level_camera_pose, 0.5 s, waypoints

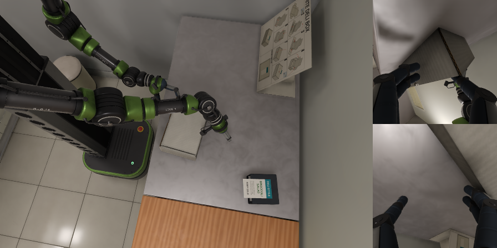R 135 1020 342, 20 97 14, -57 0 82, 110, tips 0 -64 145, 12 64 146, -12 63 147. L -82 1014 459, 62 38 -68, 77 -48 43, 59, tips 0 39 145, 12 -37 146, -12 -37 146. Base. Camera 1084, -2 94 34, 100 2 0
R534755336520597514443500582110t500500500i500500500m500500500 L480753365562538432577452543059t500500500i500500500m500500500 B500500500

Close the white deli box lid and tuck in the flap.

R534754336519597515443499582110i500498500 L479753365562539432577452543058t500501501i500495500m500495500 B499500500
